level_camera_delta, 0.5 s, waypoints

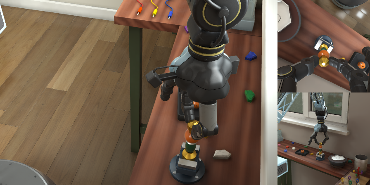R 112 532 489, 0 100 0, -24 0 97, 17, tips 0 -21 175, 30 96 176, 0 19 177, -30 95 176. Camera 688, 0 68 74, 100 0 0

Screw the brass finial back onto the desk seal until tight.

R501499500500578500486t500523490i500498501m500464482r500499500
